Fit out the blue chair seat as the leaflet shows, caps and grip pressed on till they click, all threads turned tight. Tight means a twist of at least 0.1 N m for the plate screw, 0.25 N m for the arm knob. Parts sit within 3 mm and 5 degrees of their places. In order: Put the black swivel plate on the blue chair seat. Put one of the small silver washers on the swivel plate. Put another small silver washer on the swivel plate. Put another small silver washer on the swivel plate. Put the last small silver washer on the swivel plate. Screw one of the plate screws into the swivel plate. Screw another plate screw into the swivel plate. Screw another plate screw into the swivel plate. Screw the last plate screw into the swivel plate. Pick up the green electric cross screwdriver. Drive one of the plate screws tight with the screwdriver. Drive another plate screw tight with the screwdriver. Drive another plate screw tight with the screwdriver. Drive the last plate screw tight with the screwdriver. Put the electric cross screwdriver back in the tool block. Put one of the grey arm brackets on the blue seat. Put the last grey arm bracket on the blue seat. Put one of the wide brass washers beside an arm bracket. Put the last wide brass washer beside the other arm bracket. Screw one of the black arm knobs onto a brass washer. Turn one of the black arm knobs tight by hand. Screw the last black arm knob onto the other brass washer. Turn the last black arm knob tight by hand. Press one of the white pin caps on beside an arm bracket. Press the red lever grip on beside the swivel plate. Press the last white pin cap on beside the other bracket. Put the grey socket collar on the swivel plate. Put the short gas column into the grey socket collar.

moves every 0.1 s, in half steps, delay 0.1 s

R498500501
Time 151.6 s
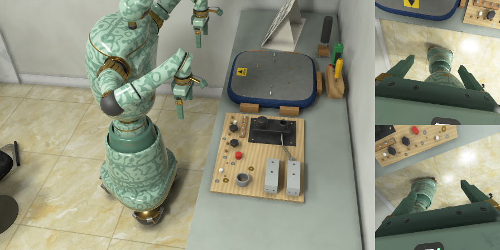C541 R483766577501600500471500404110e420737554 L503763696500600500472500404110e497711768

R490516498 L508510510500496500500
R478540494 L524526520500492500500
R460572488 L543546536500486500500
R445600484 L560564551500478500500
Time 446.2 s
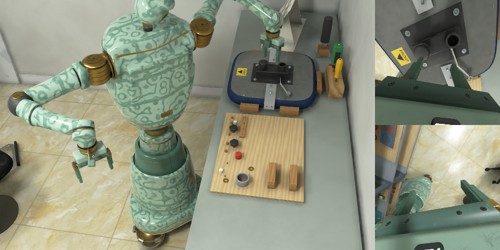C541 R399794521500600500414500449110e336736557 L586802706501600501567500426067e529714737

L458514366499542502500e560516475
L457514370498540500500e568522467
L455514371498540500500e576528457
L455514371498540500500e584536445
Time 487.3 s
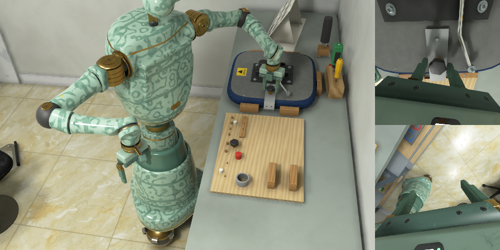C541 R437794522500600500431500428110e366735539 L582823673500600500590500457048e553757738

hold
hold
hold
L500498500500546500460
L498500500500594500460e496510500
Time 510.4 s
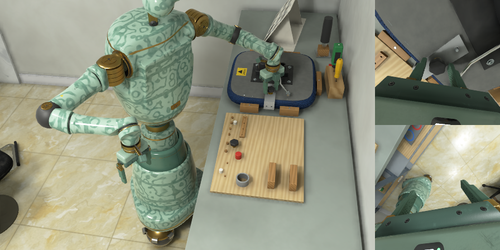C541 R437794522500600500431500428110e367735539 L582822673500600500589500545052e546775734

L479444469498466500500
L466456447498444500500e539466480
L455476430500424502500e538488462
L449496424500416502500e532506447
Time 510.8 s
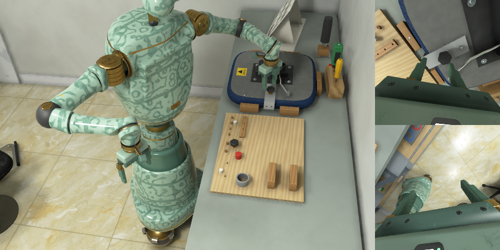C541 R437794522500600500431500428110e367735538 L577812665500600500572500570052e553768731

L449506422498414500500e526516441
L447512420498412500500e523524435
L447516420498412500500e521526429
L449518420498414500500e515526427
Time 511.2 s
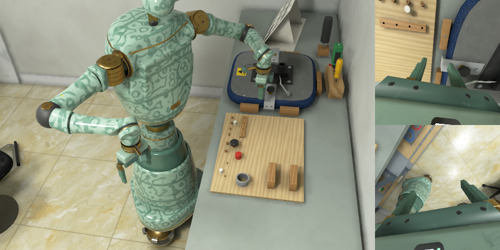C541 R437794522500600500431500428110e367735538 L567813650500600500524500597052e557771721

L449518420498412502500e511524424
L449518422498412502500e509522422
L447518422498414500500e505520422
L447518422498414500500e501518420
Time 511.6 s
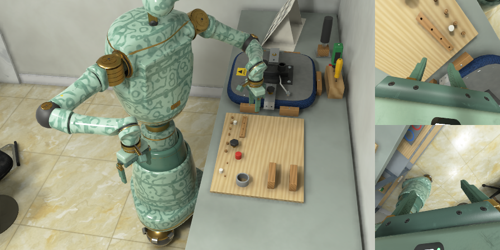C541 R437794522500600500431500428110e367735538 L557817634500600500462500592052e560776704

L449518422498412500500e497516418
L449518422498412502500e491514418
L449518422498412502500e487512417
L447518422498414500500e481510417
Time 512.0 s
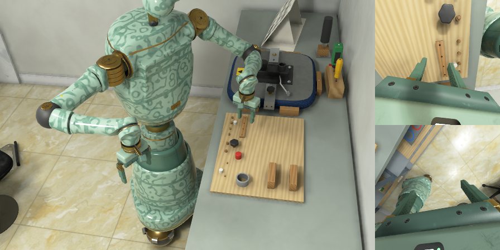C541 R437794522500600500431500428110e367735538 L546822617500600500414500552052e560779687

L447518424498414500500e477510419
L455514432498424500500e475506429
L462514444498438502500e476506443
L477508467498462502500e485504467
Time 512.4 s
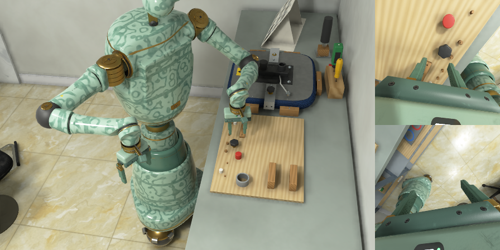C541 R437794521500600500431500428110e367735538 L535825601501600501400501494052e555781670

L491502488498484500500
hold
L500498502500500500500
hold
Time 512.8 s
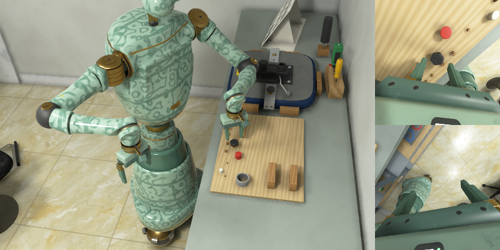C541 R437794522500600500431500428110e367735538 L532826596501600500403501476052e553781665

hold
L500522502
L500542502
L500550502
